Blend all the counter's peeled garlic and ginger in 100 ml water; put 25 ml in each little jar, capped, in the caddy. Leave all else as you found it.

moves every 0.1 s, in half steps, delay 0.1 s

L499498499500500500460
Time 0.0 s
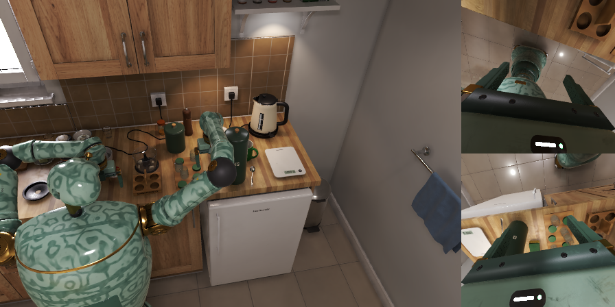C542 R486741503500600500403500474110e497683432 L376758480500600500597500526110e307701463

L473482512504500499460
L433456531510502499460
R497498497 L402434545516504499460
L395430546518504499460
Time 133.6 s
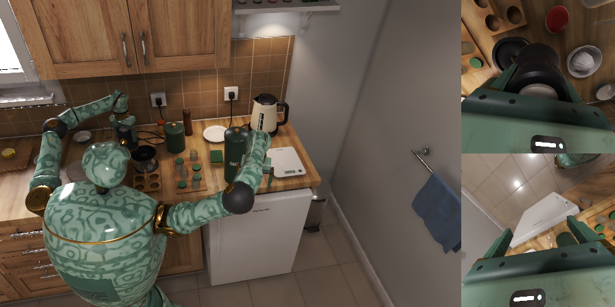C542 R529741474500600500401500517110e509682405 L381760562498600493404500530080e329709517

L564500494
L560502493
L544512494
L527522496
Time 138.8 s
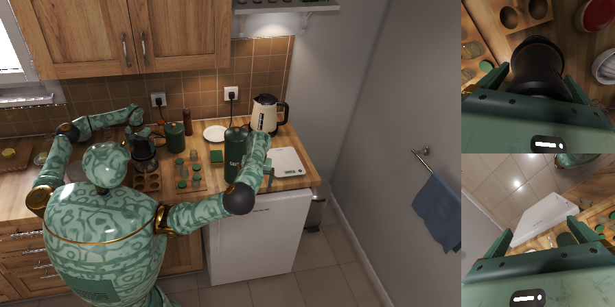C542 R529741474500600500401500517110e509682405 L394774560500600500404500530110e335718520

hold
hold
hold
hold
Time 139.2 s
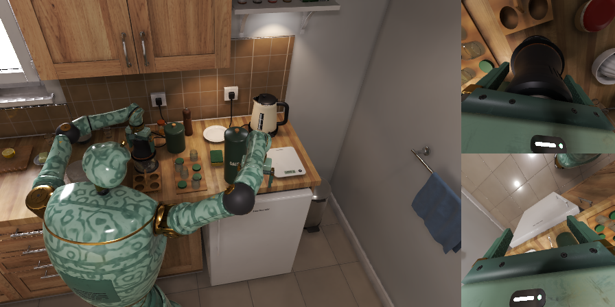C542 R529741474500600500401500517110e509682405 L394774560500600500404500530110e335718520

hold
hold
hold
hold
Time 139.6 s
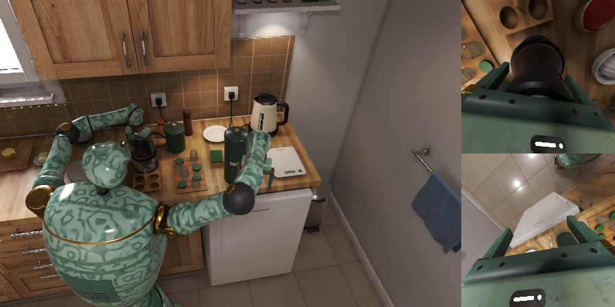C542 R529741474500600500401500517110e509682405 L394774560500600500404500530110e335718520

hold
hold
hold
hold
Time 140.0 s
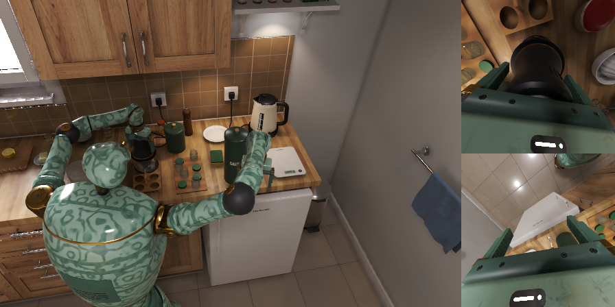C542 R529741474500600500401500517110e509682405 L394774560500600500404500530110e335718520

hold
hold
hold
hold
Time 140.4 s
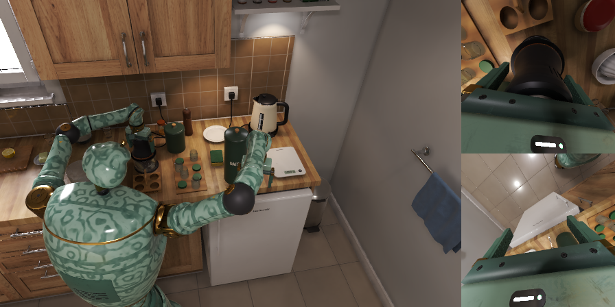C542 R529741474500600500401500517110e509682405 L394774560500600500404500530110e335718520

hold
hold
hold
hold
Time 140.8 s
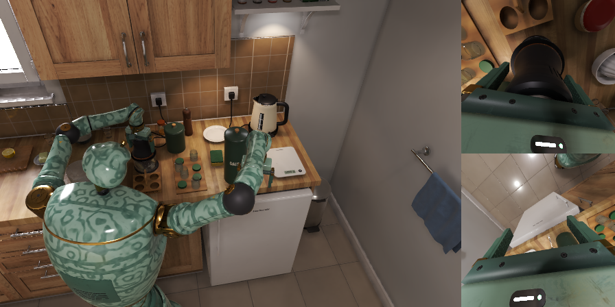C542 R529741474500600500401500517110e509682405 L394774560500600500404500530110e335718520

hold
hold
hold
hold
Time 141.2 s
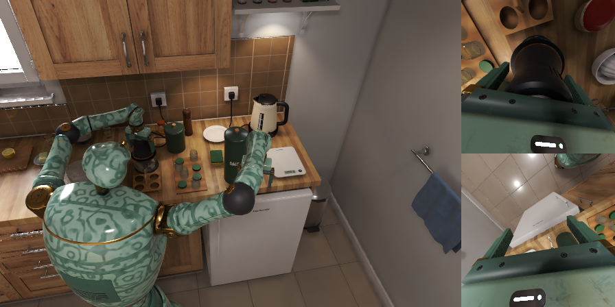C542 R529741474500600500401500517110e509682405 L394774560500600500404500530110e335718520

hold
hold
hold
hold
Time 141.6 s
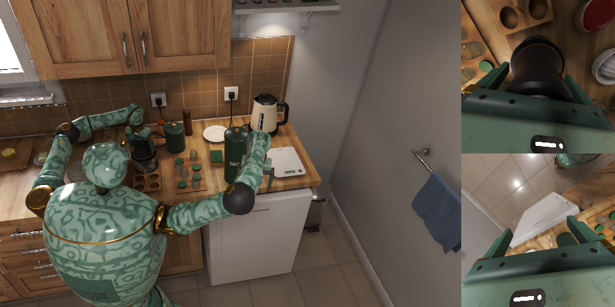C542 R529741474500600500401500517110e509682405 L394774560500600500404500530110e335718520

hold
hold
hold
hold
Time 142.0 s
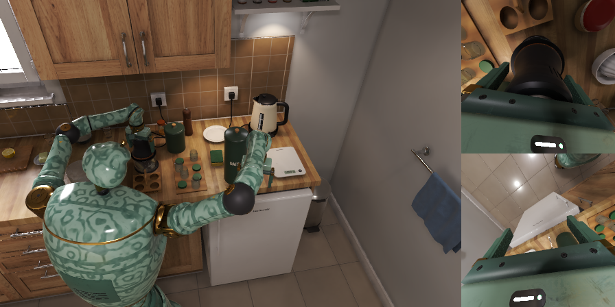C542 R529741474500600500401500517110e509682405 L394774560500600500404500530110e335718520

hold
hold
hold
hold
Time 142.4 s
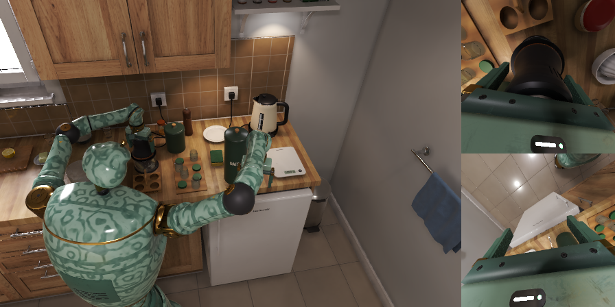C542 R529741474500600500401500517110e509682405 L394774560500600500404500530110e335718520

hold
hold
hold
hold
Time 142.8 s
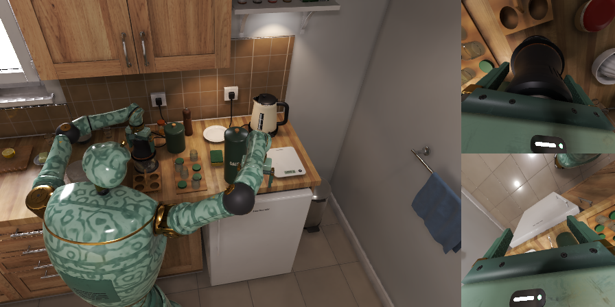C542 R529741474500600500401500517110e509682405 L394774560500600500404500530110e335718520

hold
hold
hold
hold
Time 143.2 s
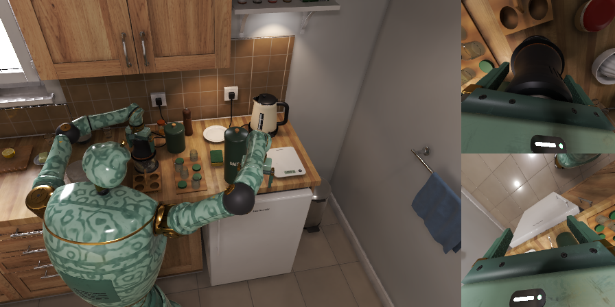C542 R529741474500600500401500517110e509682405 L394774560500600500404500530110e335718520

hold
hold
hold
hold
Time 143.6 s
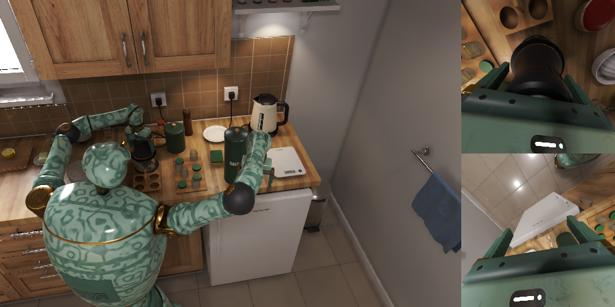C542 R529741474500600500401500517110e509682405 L394774560500600500405500530110e335718520

hold
hold
hold
hold
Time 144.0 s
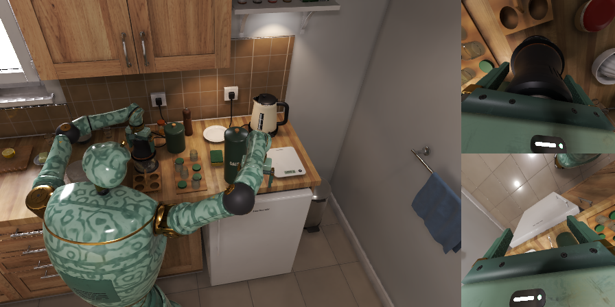C542 R529741474500600500401500517110e509682405 L394774560500600500405500530110e335718520

hold
hold
hold
hold
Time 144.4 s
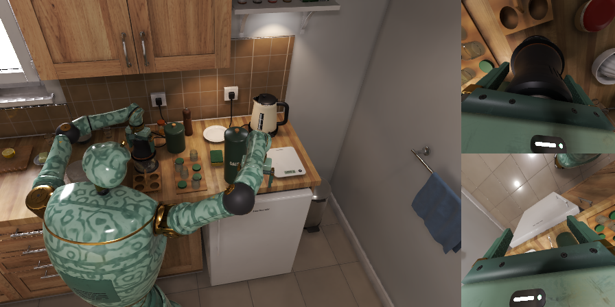C542 R529741474500600500401500517110e509682405 L394774560500600500405500530110e335718520

hold
hold
hold
hold
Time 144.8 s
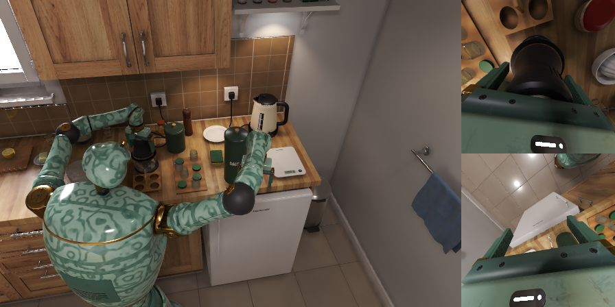C542 R529741474500600500401500517110e509682405 L394774560500600500405500530110e335718520

hold
hold
hold
hold
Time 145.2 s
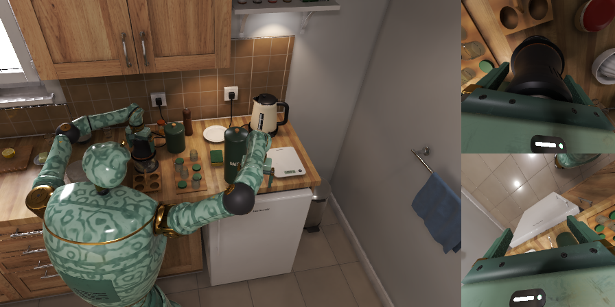C542 R529741474500600500401500517110e509682405 L394774560500600500405500530110e335718520

hold
hold
hold
hold
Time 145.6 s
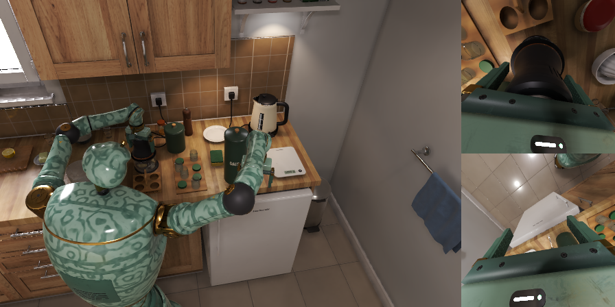C542 R529741474500600500401500517110e509682405 L394774560500600500404500530110e335718520

hold
hold
hold
hold
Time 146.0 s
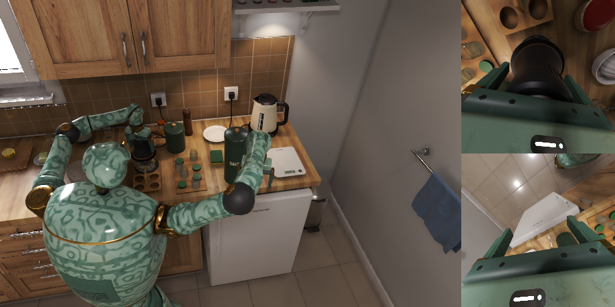C542 R529741474500600500401500517110e509682405 L394774560500600500404500530110e335718520

hold
hold
hold
hold
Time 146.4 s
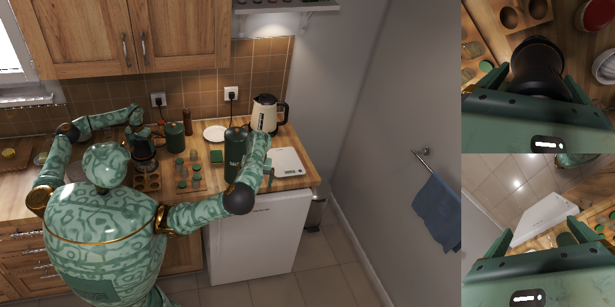C542 R529741474500600500401500517110e509682405 L394774560500600500404500530110e335718520

hold
hold
hold
hold
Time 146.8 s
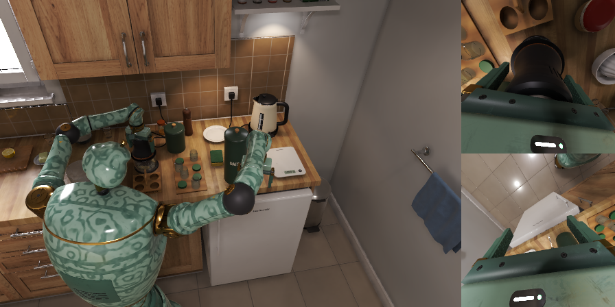C542 R529741474500600500401500517110e509682405 L394774560500600500404500530110e335718520

hold
hold
hold
hold
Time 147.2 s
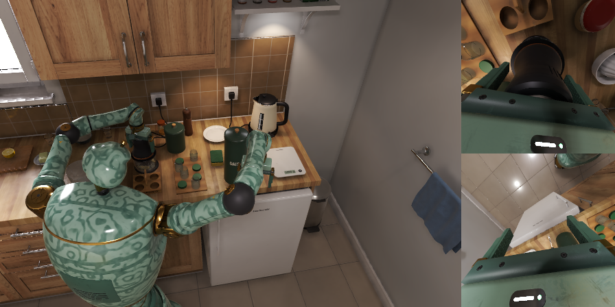C542 R529741474500600500401500517110e509682405 L394774560500600500404500530110e335718520

hold
hold
hold
hold
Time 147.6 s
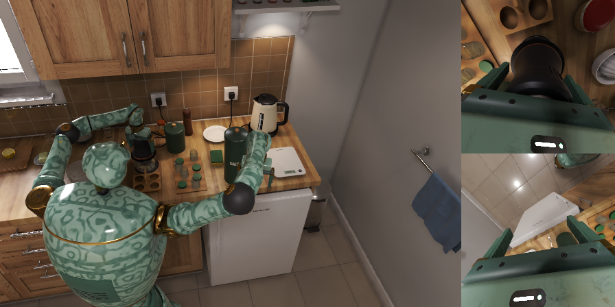C542 R529741474500600500401500517110e509682405 L394774560500600500404500530110e335718520

hold
hold
hold
hold
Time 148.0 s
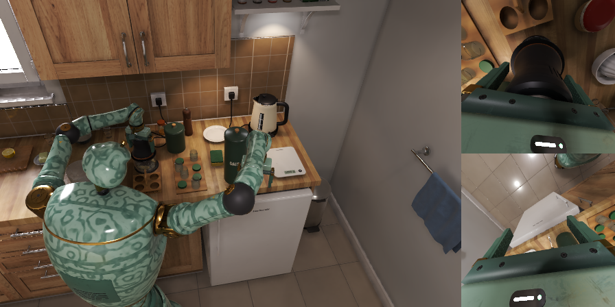C542 R529741474500600500401500517110e509682405 L394774560500600500404500530110e335718520

hold
hold
hold
hold
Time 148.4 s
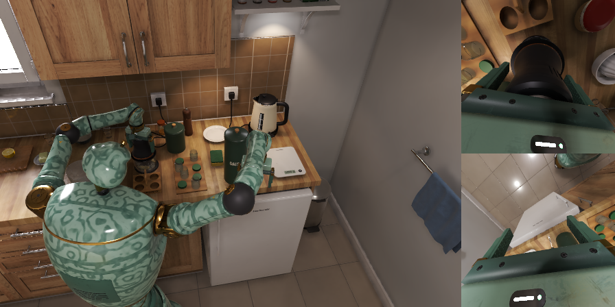C542 R529741474500600500401500517110e509682405 L394774560500600500404500530110e335718520

hold
hold
hold
hold
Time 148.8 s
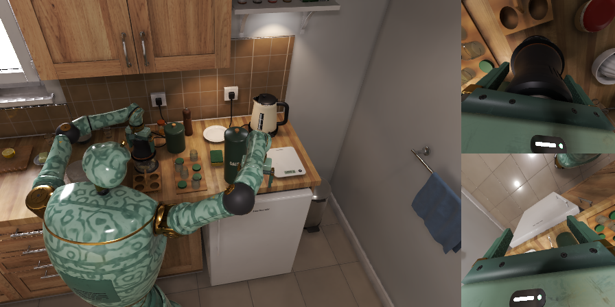C542 R529741474500600500401500517110e509682405 L394774560500600500404500530110e335718520

hold
hold
hold
hold
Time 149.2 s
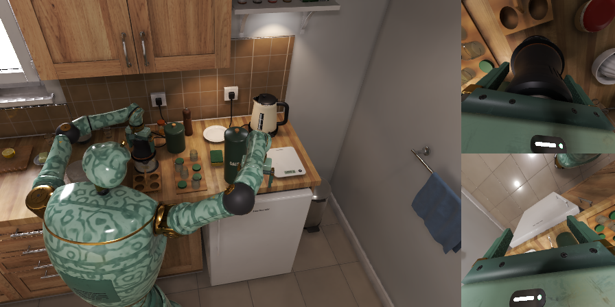C542 R529741474500600500401500517110e509682405 L394774560500600500404500530110e335718520

hold
hold
hold
hold
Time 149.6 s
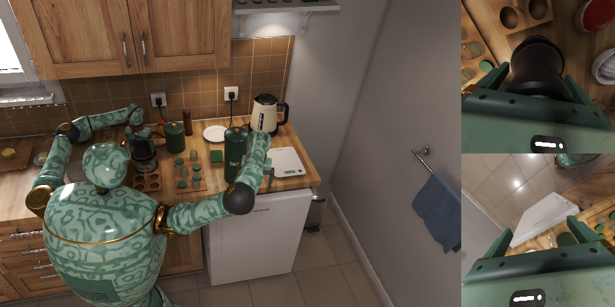C542 R529741474500600500401500517110e509682405 L394774560500600500404500530110e335718520

hold
hold
hold
hold
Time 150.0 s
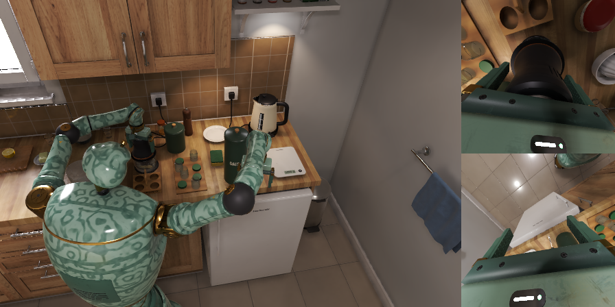C542 R529741474500600500401500517110e509682405 L394774560500600500404500530110e335718520

hold
hold
hold
hold
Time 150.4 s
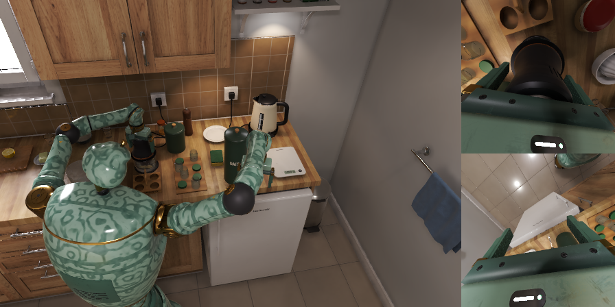C542 R529741474500600500401500517110e509682405 L394774560500600500404500530110e335718520

hold
hold
hold
hold
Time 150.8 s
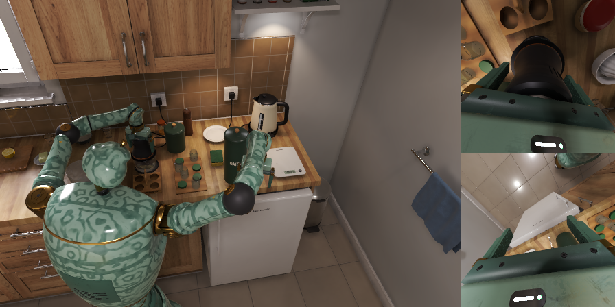C542 R529741474500600500401500517110e509682405 L394774560500600500404500530110e335718520

hold
hold
hold
hold
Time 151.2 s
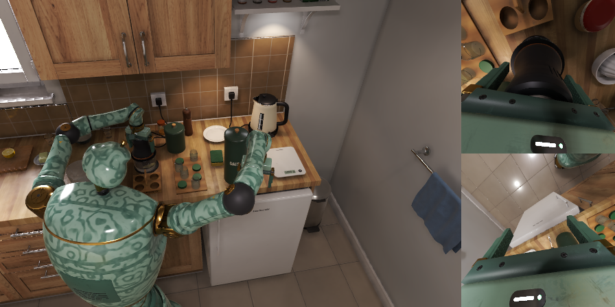C542 R529741474500600500401500517110e509682405 L394774560500600500404500530110e335718520

hold
hold
hold
hold
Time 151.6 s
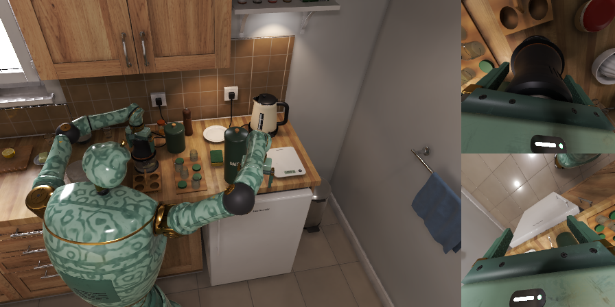C542 R529741474500600500401500517110e509682405 L394774560500600500404500530110e335718520

hold
hold
hold
hold
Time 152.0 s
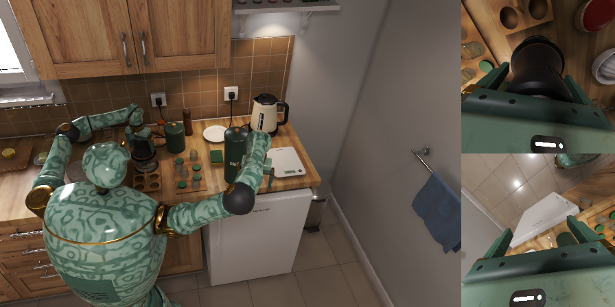C542 R529741474500600500401500517110e509682405 L394774560500600500404500530110e335718520

hold
hold
hold
hold
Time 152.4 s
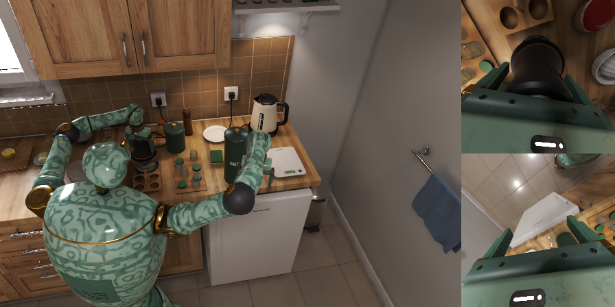C542 R529741474500600500401500517110e509682405 L394774560500600500404500530110e335718520

hold
hold
hold
hold
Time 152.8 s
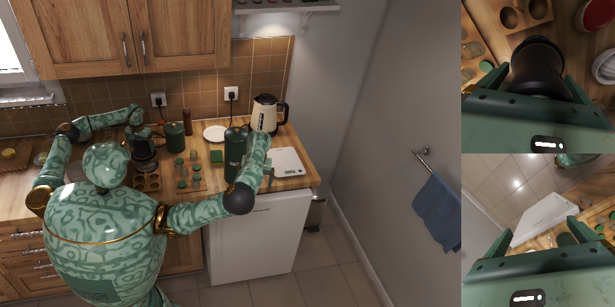C542 R529741474500600500401500517110e509682405 L394774560500600500404500530110e335718520

hold
hold
hold
hold
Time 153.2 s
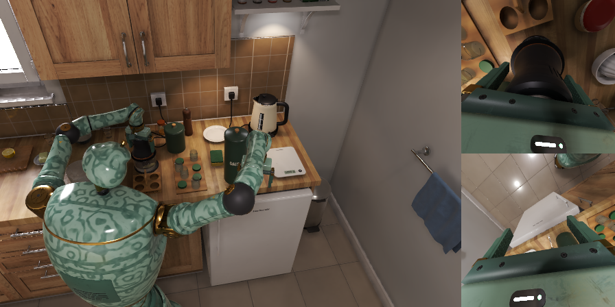C542 R529741474500600500401500517110e509682405 L394774560500600500404500530110e335718520

hold
hold
hold
hold
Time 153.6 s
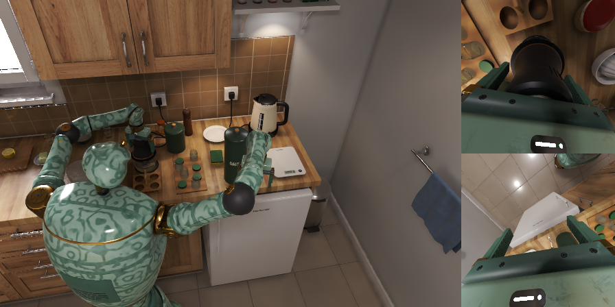C542 R529741474500600500401500517110e509682405 L394774560500600500404500530110e335718520

hold
hold
hold
hold
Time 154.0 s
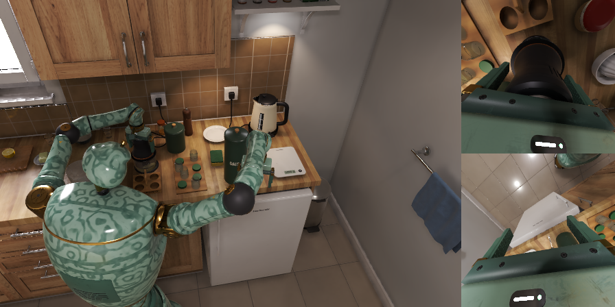C542 R529741474500600500401500517110e509682405 L394774560500600500404500530110e335718520

hold
hold
hold
hold
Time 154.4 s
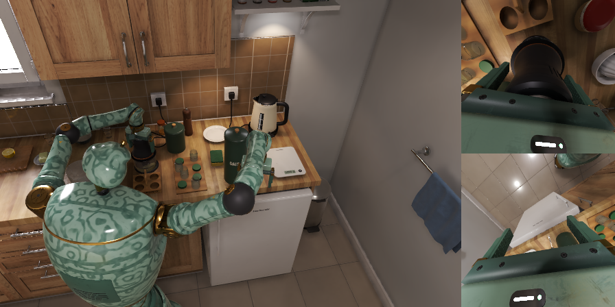C542 R529741474500600500401500517110e509682405 L394774560500600500404500530110e335718520

hold
hold
hold
hold
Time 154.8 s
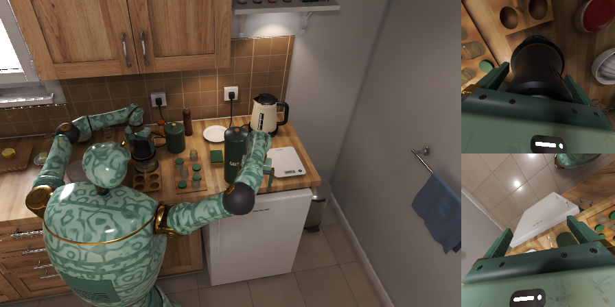C542 R529741474500600500401500517110e509682405 L394774560500600500404500530110e335718520

hold
hold
hold
hold
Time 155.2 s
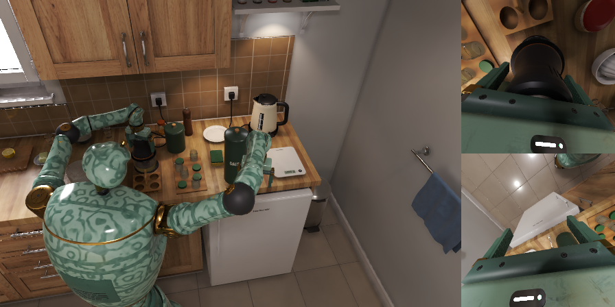C542 R529741474500600500401500517110e509682405 L394774560500600500404500530110e335718520

hold
hold
hold
hold
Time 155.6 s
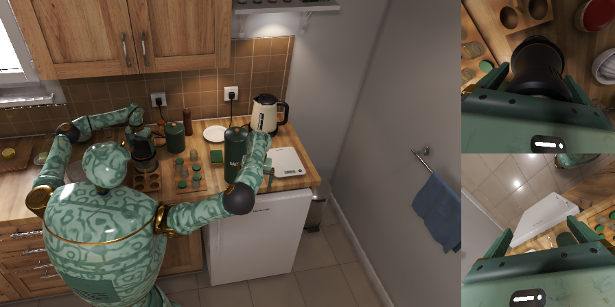C542 R529741474500600500401500517110e509682405 L394774560500600500404500530110e335718520

hold
hold
hold
hold
